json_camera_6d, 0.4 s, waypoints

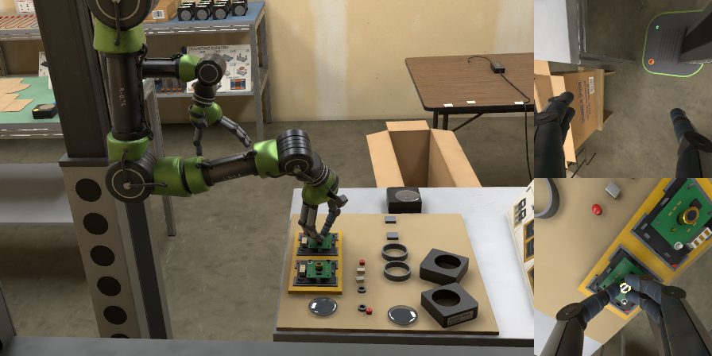R 122 125 1459, 5 89 45, -78 32 -55, 5, tips 0 -12 144, 12 11 146, -12 10 146. L -124 -80 1803, 39 84 38, -91 31 27, 126, tips 0 75 145, 12 -74 147, -12 -74 147. Base. Camera 1762, -6 -89 -45
{"right": {"position": [0.122, 0.125, 1.459], "rotation": [0.630, 0.324, -0.706, -0.775, 0.317, -0.547], "gripper": 0.005, "thumb": [0.000, -0.012, 0.144], "index": [0.012, 0.011, 0.146], "middle": [-0.012, 0.010, 0.146]}, "left": {"position": [-0.124, -0.080, 1.803], "rotation": [-0.114, 0.452, -0.885, -0.912, 0.306, 0.273], "gripper": 0.126, "thumb": [0.000, 0.075, 0.145], "index": [0.012, -0.074, 0.147], "middle": [-0.012, -0.074, 0.147]}, "base": [0.000, 0.000, 0.000]}

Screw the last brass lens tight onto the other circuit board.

{"right": {"position": [0.124, 0.123, 1.459], "rotation": [0.236, 0.427, -0.873, -0.969, 0.169, -0.179], "gripper": 0.000, "thumb": [0.000, -0.006, 0.142], "index": [0.012, 0.007, 0.144], "middle": [-0.012, 0.006, 0.144]}, "left": {"position": [-0.124, -0.080, 1.803], "rotation": [-0.114, 0.452, -0.885, -0.912, 0.307, 0.274], "gripper": 0.126, "thumb": [0.000, 0.075, 0.145], "index": [0.012, -0.074, 0.147], "middle": [-0.012, -0.074, 0.147]}, "base": [0.000, 0.000, 0.000]}
